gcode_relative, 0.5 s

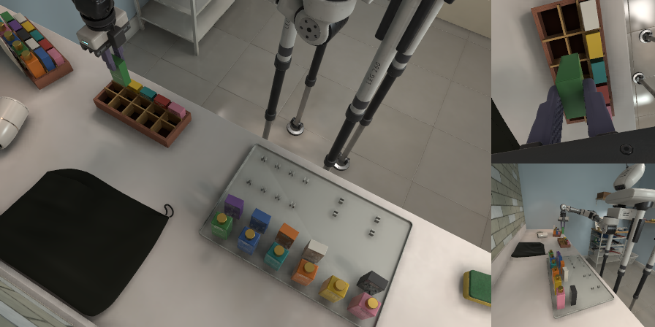R 654 -299 194, 0 0 -100, -98 -20 0, 21. Base. Camera 940 339 901, -37 -28 -89, -67 74 5

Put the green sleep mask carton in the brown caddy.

G91 G1 X3.3 Y-46.1 Z-46.7 A0.0 B0.0 C0.0 S0.3
